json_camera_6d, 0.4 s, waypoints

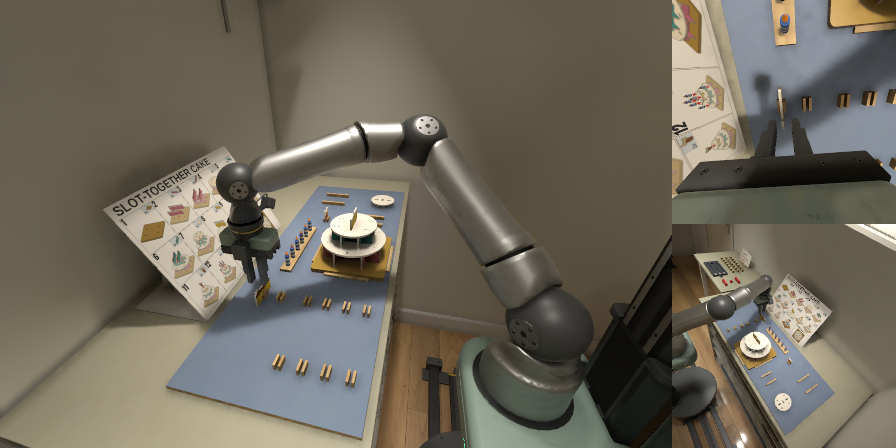R -173 118 686, 4 87 50, 97 10 -24, 20. Base. Camera 518, -3 -86 -50
{"arm": {"position": [-0.173, 0.118, 0.686], "rotation": [0.252, -0.492, 0.833, 0.967, 0.097, -0.236], "gripper": 0.020}, "base": [0.000, 0.000, 0.000]}

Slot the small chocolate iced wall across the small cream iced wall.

{"arm": {"position": [-0.175, 0.153, 0.703], "rotation": [0.253, -0.491, 0.834, 0.967, 0.101, -0.234], "gripper": 0.020}, "base": [0.000, 0.000, 0.000]}
